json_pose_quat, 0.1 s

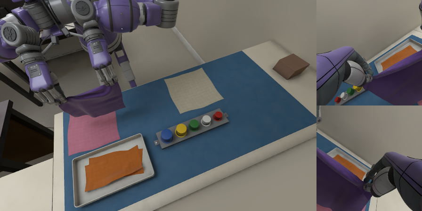R 497 -167 257, 15 0 -99, 99 0 15, 0, tips 17 42 123, 22 57 126, 4 55 126, -12 50 121. L 496 12 272, 15 0 -99, -99 0 -15, 0, tips 14 -53 121, 21 -64 125, 4 -65 124, -12 -62 122. Base. Camera 930 88 674, -53 12 -84, 35 93 -9
{"right": {"position": [0.497, -0.167, 0.257], "rotation": [0.054, 0.706, 0.704, 0.053], "gripper": 0.000, "thumb": [0.017, 0.042, 0.123], "index": [0.022, 0.057, 0.126], "middle": [0.004, 0.055, 0.126], "ring": [-0.012, 0.050, 0.121]}, "left": {"position": [0.496, 0.012, 0.272], "rotation": [0.056, -0.707, 0.703, -0.052], "gripper": 0.000, "thumb": [0.014, -0.053, 0.121], "index": [0.021, -0.064, 0.125], "middle": [0.004, -0.065, 0.124], "ring": [-0.012, -0.062, 0.122]}, "base": [0.000, 0.000, 0.000]}

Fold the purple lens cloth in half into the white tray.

{"right": {"position": [0.500, -0.168, 0.256], "rotation": [0.052, 0.706, 0.704, 0.053], "thumb": [0.018, 0.062, 0.114], "index": [0.020, 0.043, 0.119], "middle": [0.004, 0.047, 0.122]}, "left": {"position": [0.499, 0.012, 0.271], "rotation": [0.055, -0.707, 0.703, -0.050], "thumb": [0.017, -0.060, 0.118], "index": [0.020, -0.056, 0.123], "middle": [0.004, -0.065, 0.123]}, "base": [0.040, -0.019, -0.003]}
